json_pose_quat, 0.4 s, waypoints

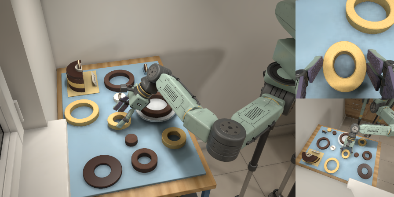R 779 -169 55, 62 -8 -78, -12 -99 0, 80. Base. Camera 876 737 943, -17 -73 -66, -97 23 0
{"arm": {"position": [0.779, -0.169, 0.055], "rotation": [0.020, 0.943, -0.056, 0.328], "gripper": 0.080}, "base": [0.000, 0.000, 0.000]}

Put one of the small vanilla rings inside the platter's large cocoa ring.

{"arm": {"position": [0.722, -0.187, 0.114], "rotation": [0.030, 0.941, -0.081, 0.328], "gripper": 0.078}}
